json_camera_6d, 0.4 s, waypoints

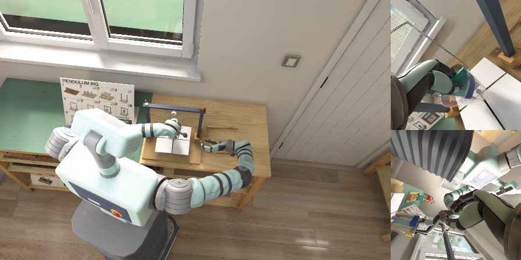R 46 62 1423, -77 -41 50, -64 37 -68, 22, tips 12 22 104, 20 56 105, 5 57 105. L -120 -4 1561, -10 48 87, -7 87 -49, 0, tips 13 -33 105, 20 -45 105, 5 -45 105. Base. Camera 1486, 7 -53 -84
{"right": {"position": [0.046, 0.062, 1.423], "rotation": [-0.097, 0.835, 0.541, -0.637, 0.366, -0.679], "gripper": 0.022, "thumb": [0.012, 0.022, 0.104], "index": [0.020, 0.056, 0.105], "middle": [0.005, 0.057, 0.105]}, "left": {"position": [-0.120, -0.004, 1.561], "rotation": [0.992, 0.111, 0.055, -0.070, 0.869, -0.490], "gripper": 0.000, "thumb": [0.013, -0.033, 0.105], "index": [0.020, -0.045, 0.105], "middle": [0.005, -0.045, 0.105]}, "base": [0.000, 0.000, 0.000]}

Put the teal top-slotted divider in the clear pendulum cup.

{"right": {"position": [0.046, 0.062, 1.423], "rotation": [-0.097, 0.835, 0.541, -0.637, 0.366, -0.679], "gripper": 0.022, "thumb": [0.013, 0.022, 0.104], "index": [0.020, 0.056, 0.105], "middle": [0.006, 0.057, 0.105]}, "left": {"position": [-0.120, -0.004, 1.561], "rotation": [0.992, 0.111, 0.055, -0.070, 0.869, -0.491], "gripper": 0.005, "thumb": [0.013, -0.030, 0.105], "index": [0.020, -0.048, 0.106], "middle": [0.005, -0.048, 0.106]}, "base": [0.000, 0.000, 0.000]}
